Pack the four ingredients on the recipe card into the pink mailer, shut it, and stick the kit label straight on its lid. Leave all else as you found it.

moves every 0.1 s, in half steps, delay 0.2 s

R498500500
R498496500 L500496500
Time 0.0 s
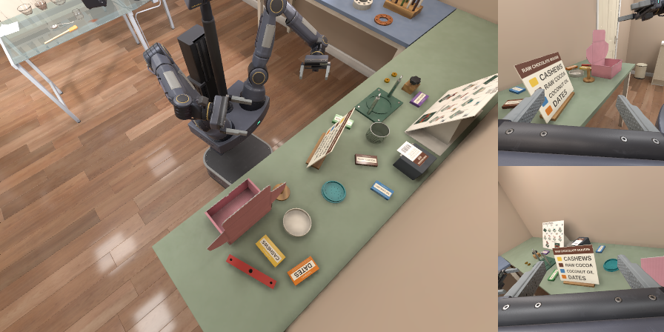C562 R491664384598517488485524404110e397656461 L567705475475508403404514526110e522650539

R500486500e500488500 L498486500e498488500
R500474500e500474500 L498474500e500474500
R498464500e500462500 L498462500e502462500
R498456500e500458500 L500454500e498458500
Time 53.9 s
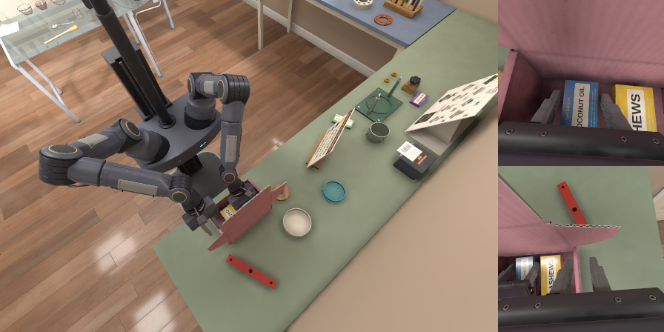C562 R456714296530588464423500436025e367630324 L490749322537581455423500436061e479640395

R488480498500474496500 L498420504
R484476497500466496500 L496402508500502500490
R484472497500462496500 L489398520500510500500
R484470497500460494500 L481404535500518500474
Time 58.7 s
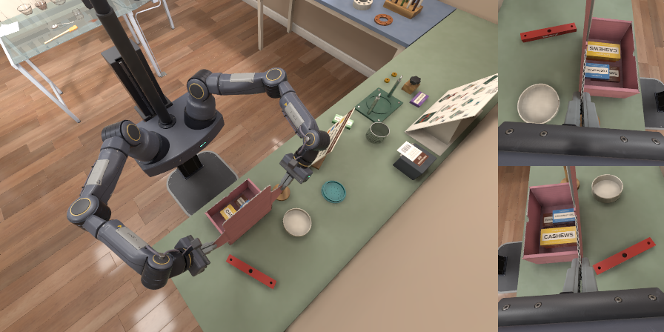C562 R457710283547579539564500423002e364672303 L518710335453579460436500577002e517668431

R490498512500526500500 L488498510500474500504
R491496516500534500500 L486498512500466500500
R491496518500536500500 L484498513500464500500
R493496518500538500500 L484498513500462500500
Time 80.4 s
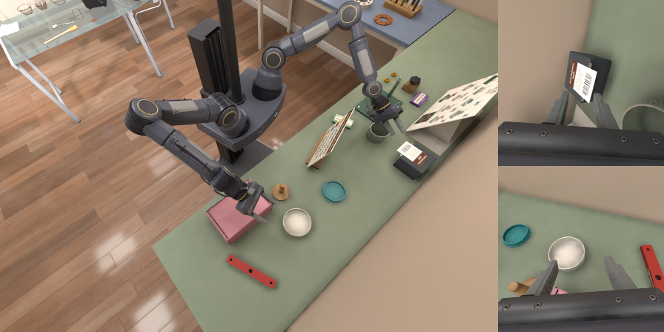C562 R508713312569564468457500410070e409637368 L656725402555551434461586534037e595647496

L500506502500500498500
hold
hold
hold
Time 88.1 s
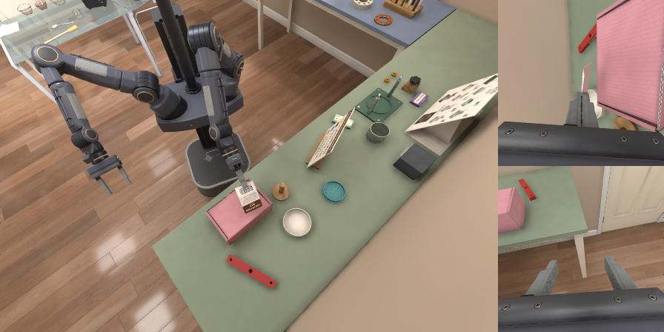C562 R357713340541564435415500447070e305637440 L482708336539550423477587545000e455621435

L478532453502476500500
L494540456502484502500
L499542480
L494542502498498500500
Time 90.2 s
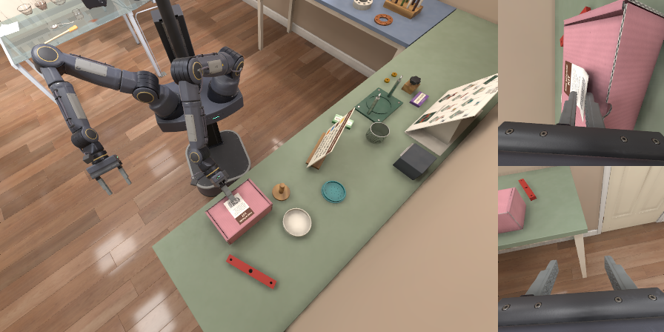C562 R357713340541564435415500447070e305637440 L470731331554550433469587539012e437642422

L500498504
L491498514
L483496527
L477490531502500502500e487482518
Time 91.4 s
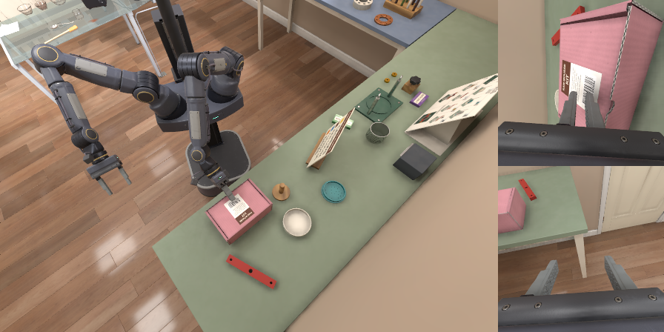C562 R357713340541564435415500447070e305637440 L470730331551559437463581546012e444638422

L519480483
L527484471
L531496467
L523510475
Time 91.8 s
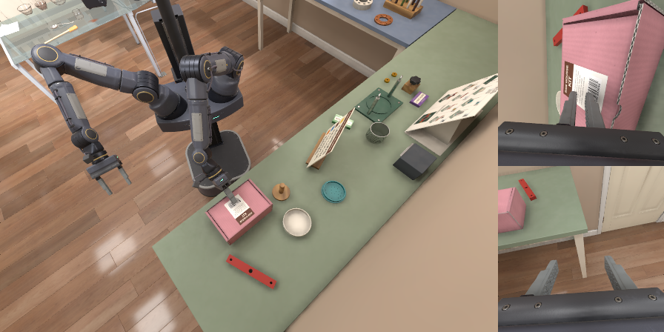C562 R357713340541564435415500447070e305637440 L473729327551559437463581545012e447640420

L514514488
L510498492
L516482487
L525484475
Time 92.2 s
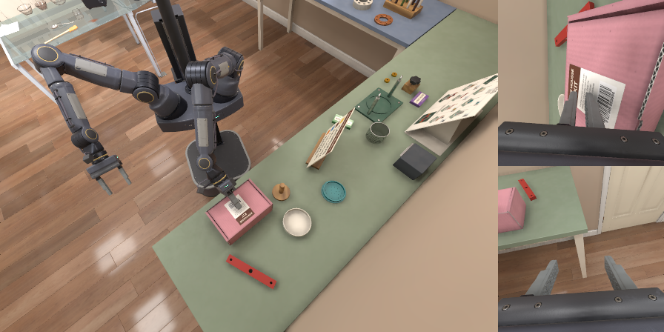C562 R357713340541564435415500447070e305637440 L477731323551559437463581545012e450643417

L531494467
L523510475
L510518490e498524488
L502512498
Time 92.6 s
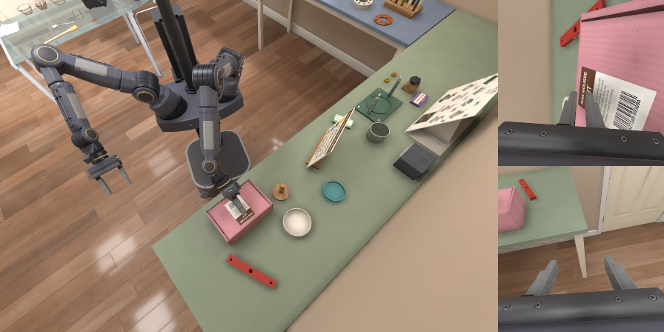C562 R357713340541564435415500447070e305637440 L482729317551559437463581546012e455645415

hold
hold
hold
L498486504
L496464508
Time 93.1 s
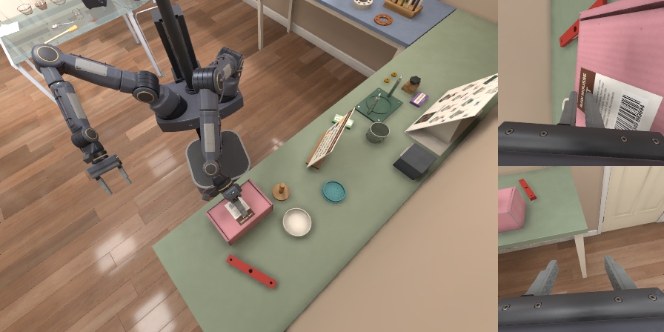C562 R357713340541564435415500447070e305637440 L482731316551558437463581545011e455647414

L487436520
L475424535500500500540
L462424549500500500540
L456438560500500500540e478440551
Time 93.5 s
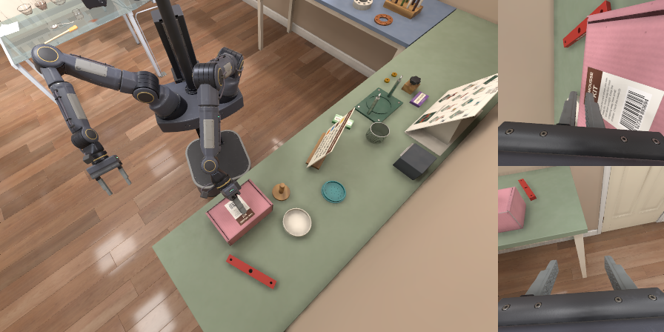C562 R357714340541564435415500447070e305637440 L480721318551559437463581545012e455638420

L454442562500500500540
L456446560500498500537
L464458549
L475472535
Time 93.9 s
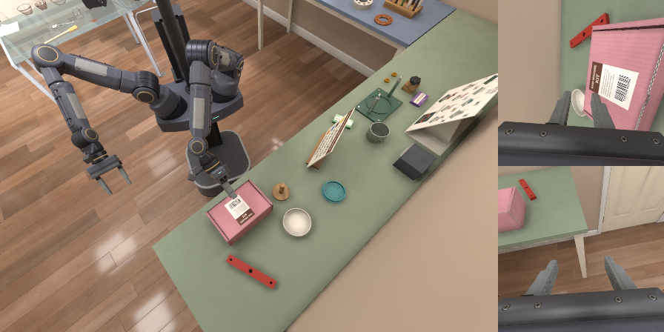C562 R357713340541564435415500447070e305637440 L472709329550559437463581546037e452628428

L491486518
L498494506
hold
hold
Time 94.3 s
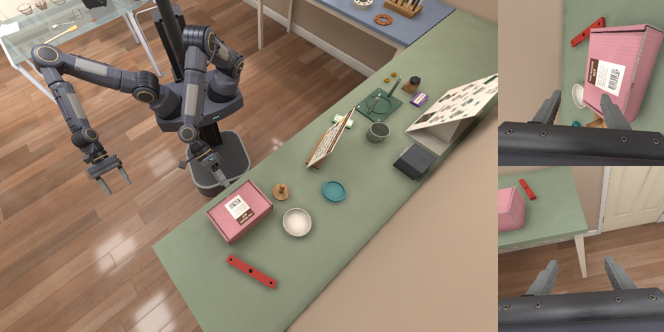C562 R357713340541564435415500447070e305637440 L466703336551559437463581545060e451622435

hold
hold
hold
hold
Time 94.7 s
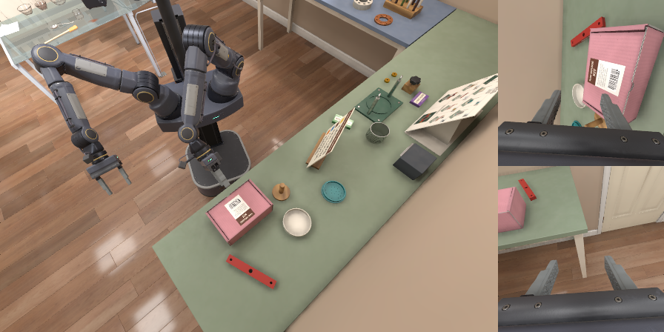C562 R357713340541564435415500447070e305637440 L466703336551559437463581545060e451622435

hold
hold
hold
hold
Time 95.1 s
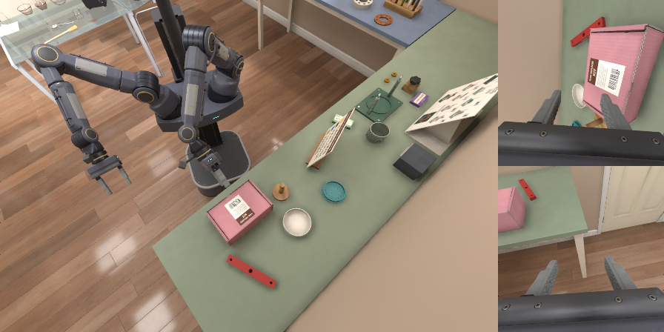C562 R357713340541564435415500447070e305637440 L466703336551559437463581545060e451622435

done
